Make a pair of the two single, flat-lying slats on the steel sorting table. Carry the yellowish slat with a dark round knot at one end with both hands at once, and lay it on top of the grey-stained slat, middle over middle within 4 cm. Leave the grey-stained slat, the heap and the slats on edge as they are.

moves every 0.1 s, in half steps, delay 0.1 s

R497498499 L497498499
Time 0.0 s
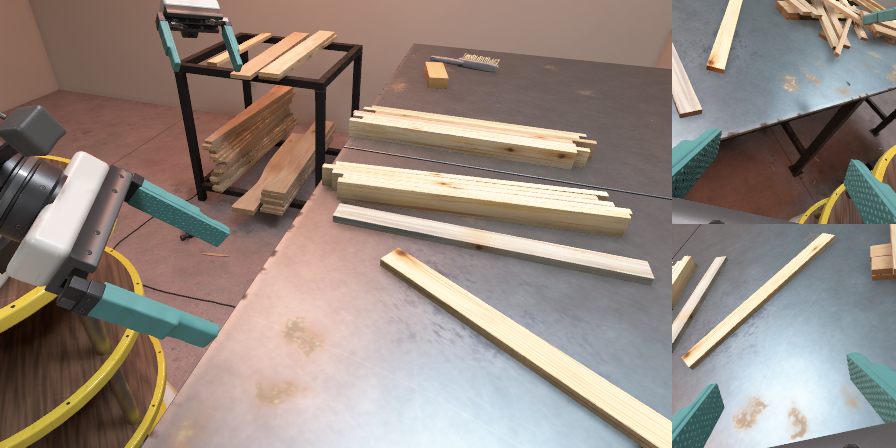C536 R474573328575564516511512401110e377464353 L440565468536558427417485447110e358474475

R512500497499504503500 L508504490
R536500497500510507500 L524514478501498497500
R559504497497516511500 L542524465502496496500
R578506498496520512500 L558530453504496495500
R590508502496524512500 L568536445504496495500
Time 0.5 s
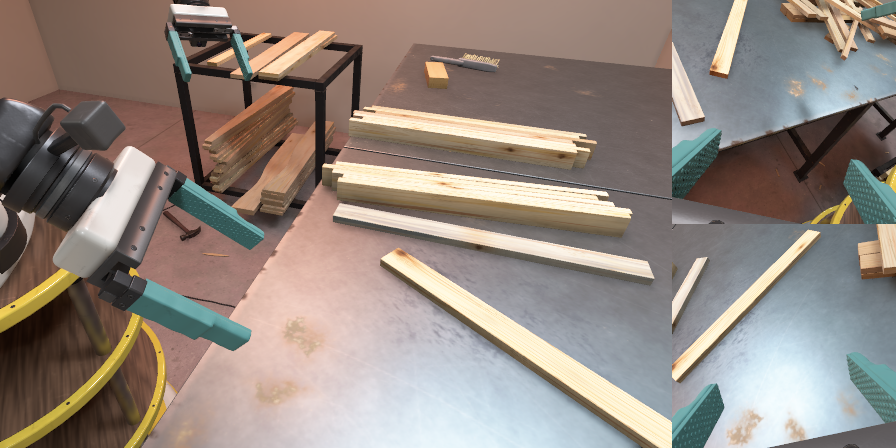C536 R484574327572569508501510401110e379464352 L447569462538558428418487445110e361475475

R596512508493526511500 L573540440504496495500
R591516511493524509500 L571538443501494495500
R582516512493520504500 L565532449501494495500
R580518513492520502500 L564532452502494496500
R586522518493520500500 L570534446501496495500
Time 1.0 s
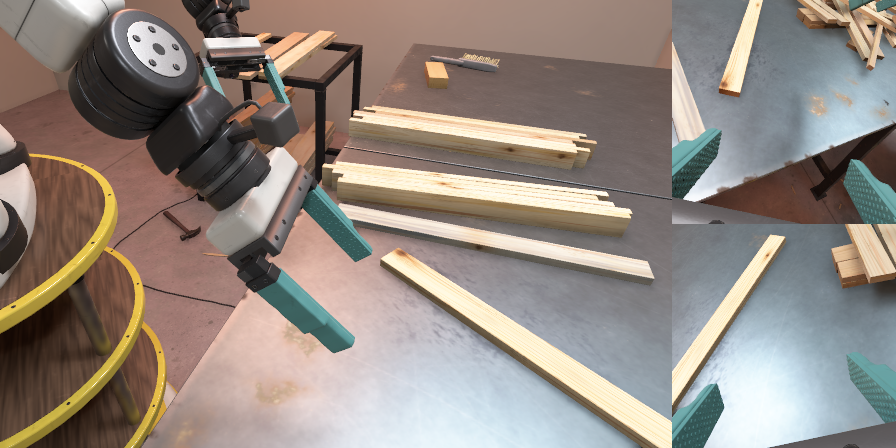C536 R511580330565575487477503403110e401470344 L469580445544558432420492441110e376481475

R591528523491520496500 L577538442501496495500
R592534524490522495500 L580540443501494495500
R590538525491522493500 L578540444500494496500
R587540529492520491478 L576540445500494496478
R586542527492520491500 L579540445
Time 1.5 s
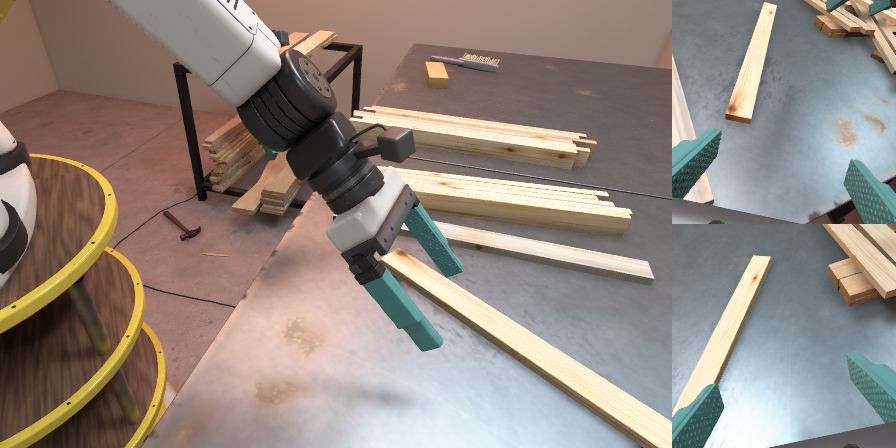C536 R534589336563572470459498409110e423481343 L489591431548557434422494438110e390490474

R586544527491520489500e601582524 L580542447501496497500
R585548528491520489500 L578542448501494495500
R582548528491520489500 L578542448
R581548526493520488500 L580544450501496497500
R582550523494522487500 L578546451501496497500
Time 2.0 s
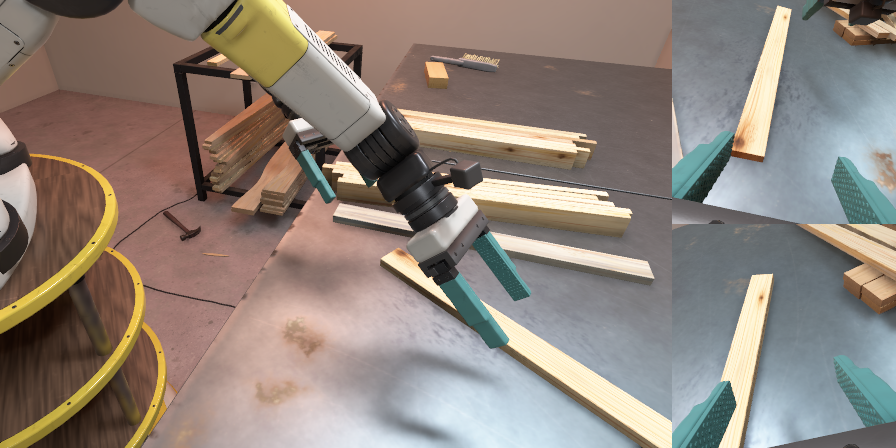C536 R559603344561563453442496419088e448503351 L512603416552556435423497436088e408505468

R575548520494520487500 L573544454501496495500
R568544520493518488500 L567542460
R554536516494514490500 L555534467501496497500
R539528511498510492500 L543526474
R526516505499508494500 L529516482501498497500
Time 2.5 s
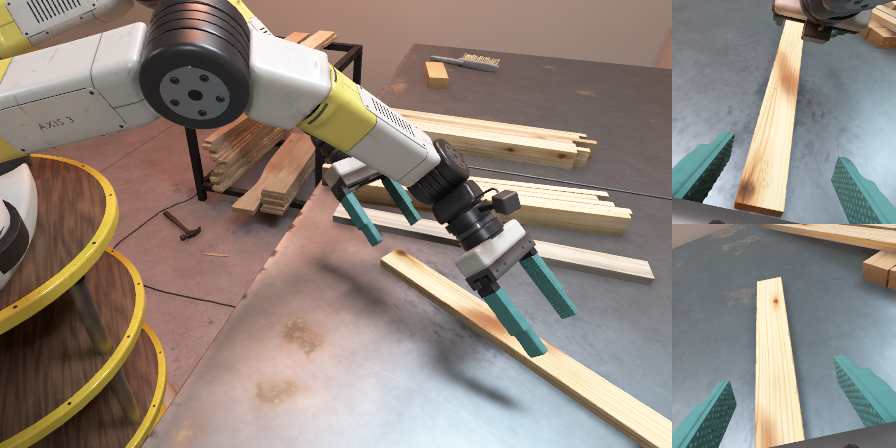C536 R578615349557555439428499431088e464532365 L531615404555556437425499434088e422523457

R517510506498504497500 L518510491
R508504502498502497500 L508506498
hold
hold
L498496501
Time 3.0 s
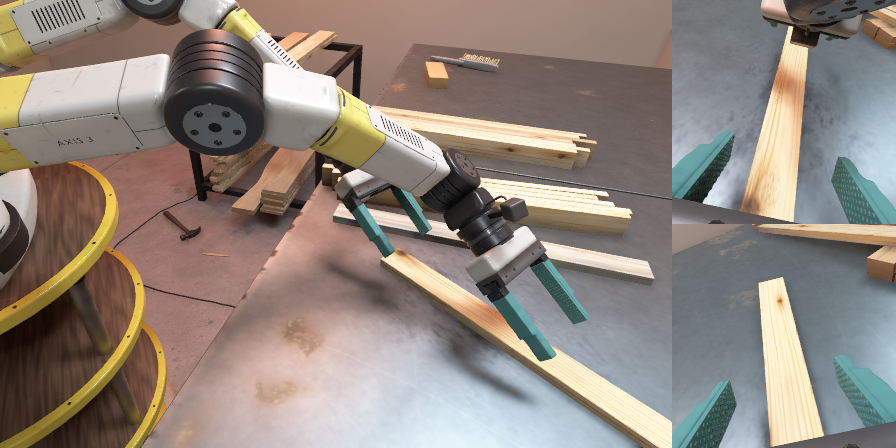C536 R581618350557553437426500433088e467542369 L535618402555555438426500433088e425529454

hold
hold
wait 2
R494494501 L494496501
hold
hold
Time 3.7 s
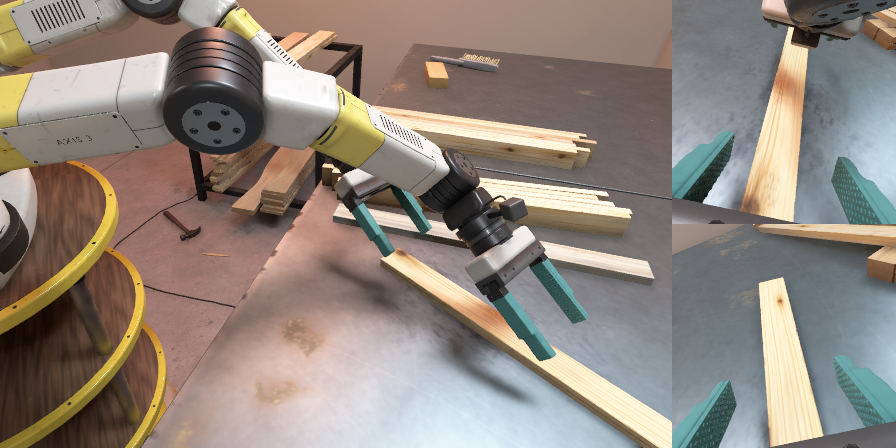C536 R581618350557553437426500433088e467541369 L535618402556555438426500433088e425529454

hold
R502512496 L501514495
R508528490 L505530490
R510540485 L511540487
R510540485 L511542487
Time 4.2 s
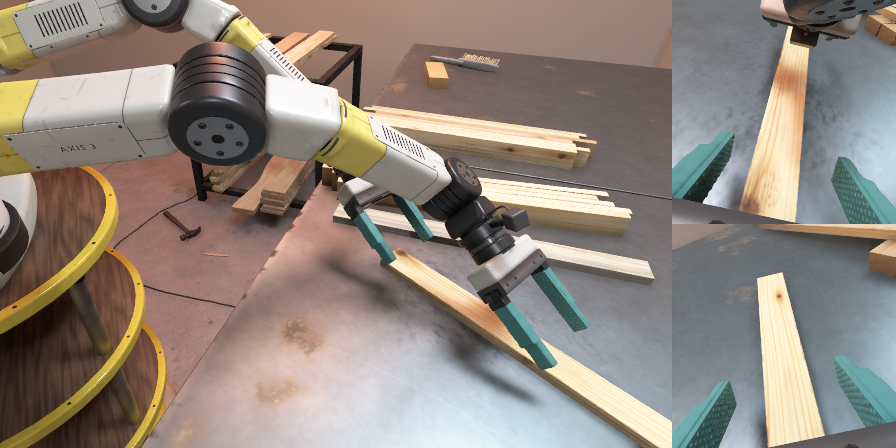C536 R583622349557553437426500433088e468545369 L536622400555555438426500433088e426532453

R509538488 L509538488
R507530489500500500460 L505530490502500499460
R502518492500500500460 L503518493502500499460
R500508496499500498460 L501510497500498500460
R497502499 L499502498
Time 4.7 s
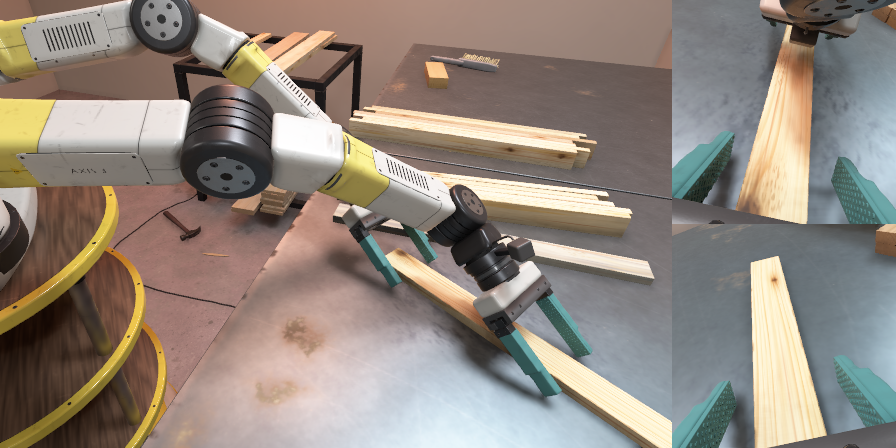C536 R586631345557553437426500433071e469557370 L539631397556556438426500433069e430542450

R497500502500500500460 L497500499499500498460
R496496500500500500460 L496498500499502498460
R496496500500500500490 L496498500500500500490
R496496500500500500490 L496498500500500500490
R496496500500500500490 L496498500500500500490
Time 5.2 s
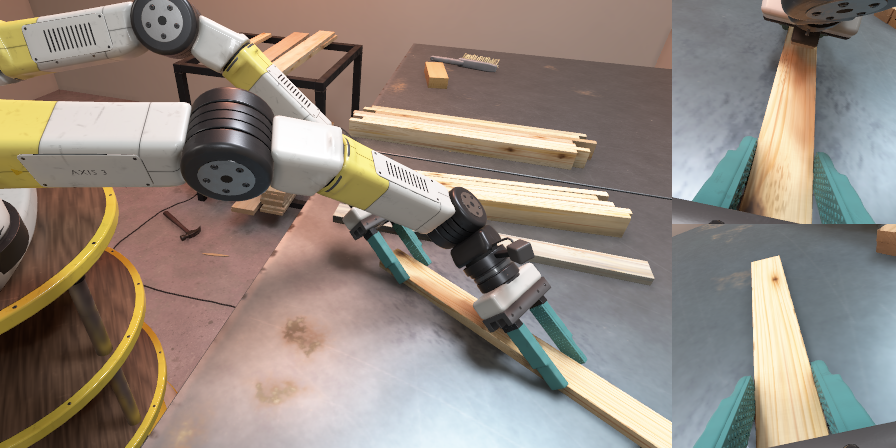C536 R586632345557553437426500433050e469557370 L539631397556555438426500433050e430542450

hold
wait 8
R494482501 L497484502
R495468503 L497470502
R496450512502498499500 L492452507500498500500
R496440524500494500500 L488442514500496500500
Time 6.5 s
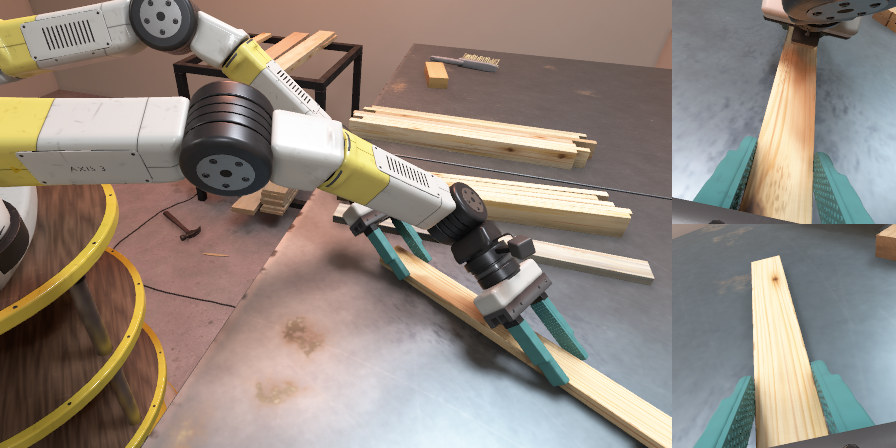C536 R586628346557553437426500433049e468552369 L539627398556556439426500433049e428537451

R495440550500490500500 L480442533499490498500
R496452575500484500500 L472454547499486498500e473446537
R497466593500480500500 L468468559500482500500e472456550
R496480603500478500500 L467480562500480500500e468470563
R497488607500478500500 L466490565499478498500e469486572
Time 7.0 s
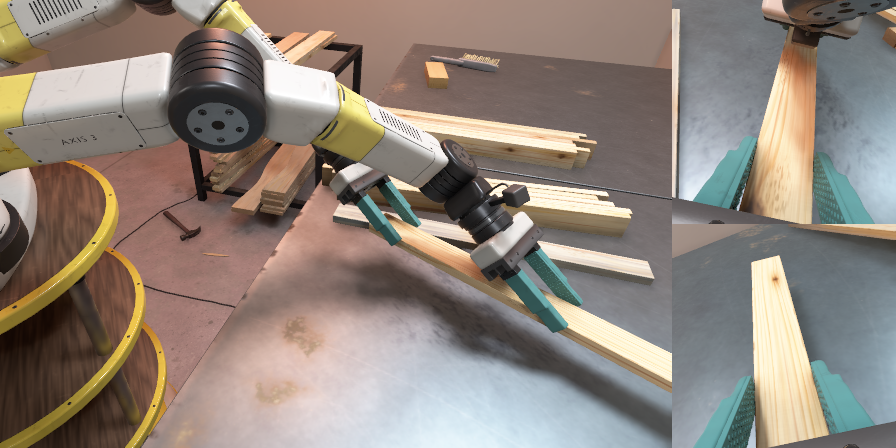C536 R586616361564553444434500425049e467541372 L533616407563556445434500425049e422524460

R495494608500478500500 L465494563500478500500e471488560
R494496606500478500500 L467498557500480500500
R494498606500476500500 L469500556500478500500
R494500606502476499500 L469502554501478502500
R495502604502478499500 L473504556501480502500
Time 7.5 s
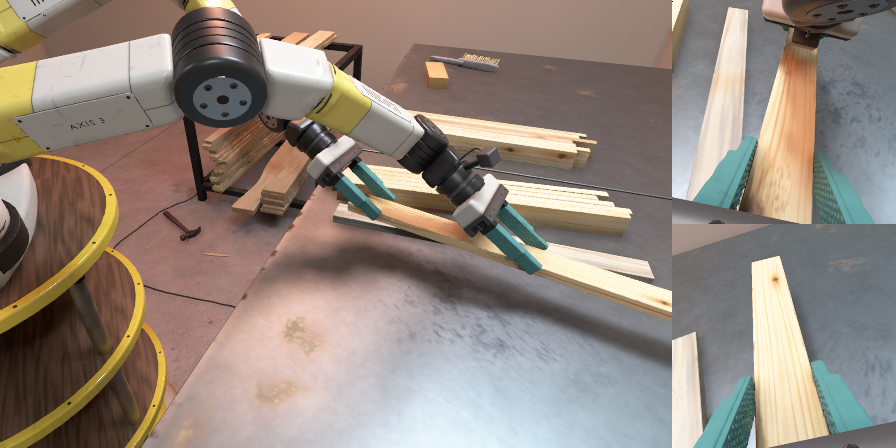C536 R586615391574553458451500413049e465539382 L525615425573555460452500412049e414514468

R495506596500480500500 L477510551501482502500
R494508587500482500500 L481512546501484502500
R495512569500486500500 L484516535501486502500
R495516550500488500500 L488520526501490502500
R496518528 L494522513
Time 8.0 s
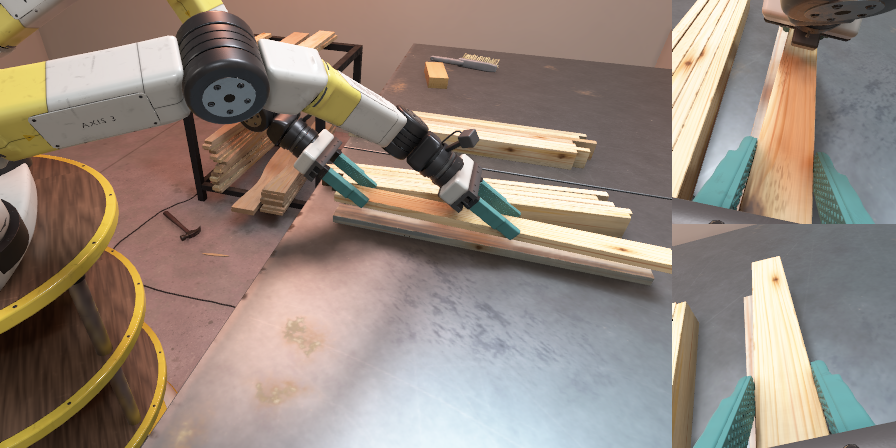C536 R585618416580553472468500405049e464542391 L519617438579555474468500405049e413509462

R495514515500496500500 L495518508501498502500
R496506505 L497510502
hold
hold
hold
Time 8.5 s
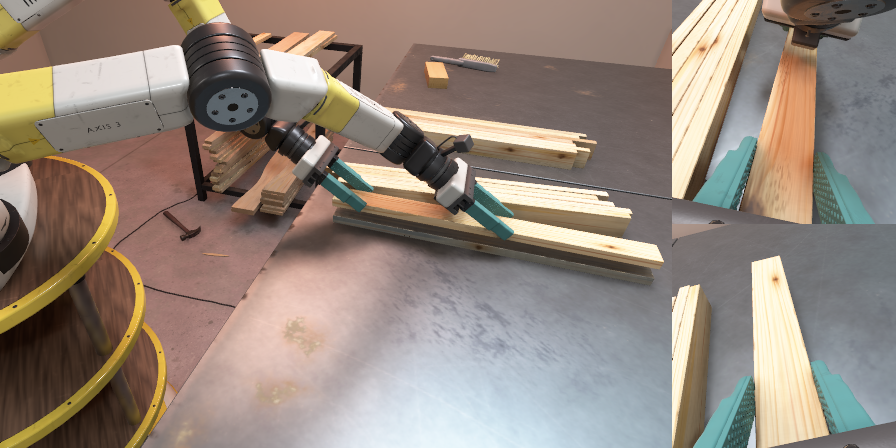C536 R585621420581553475470500404049e464545393 L519621440580555476471500404049e415510461

hold
R496506500 L497510499
R496518500 L497520499
R496520500 L497522499
R496514500 L497518499
R496510500 L497514499
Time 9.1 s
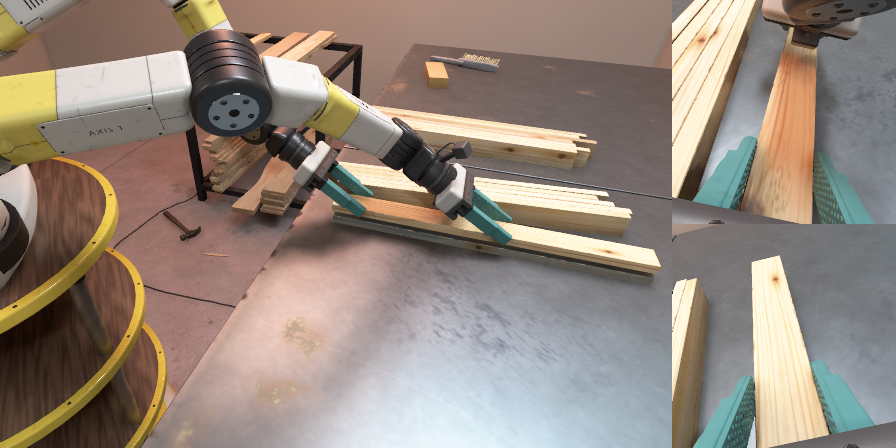C536 R585625420581553475471500404049e464548393 L519625440580555476471500404049e417514460

R496506500 L497508499
hold
hold
R497496499500500500519 L498498501500500500519
hold
hold
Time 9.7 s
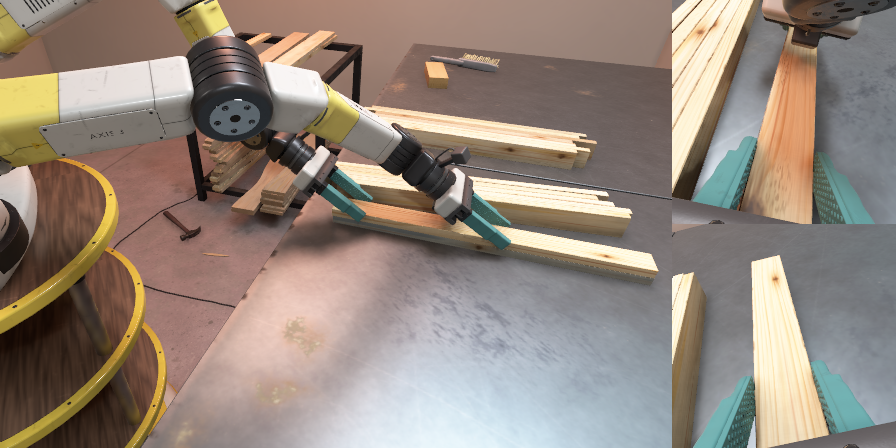C536 R585627420581553475471500404049e464549393 L519627440580555476471500404049e417514460

R496496500 L497496499
hold
hold
hold
R496494500 L498494501
R496478500 L498480501
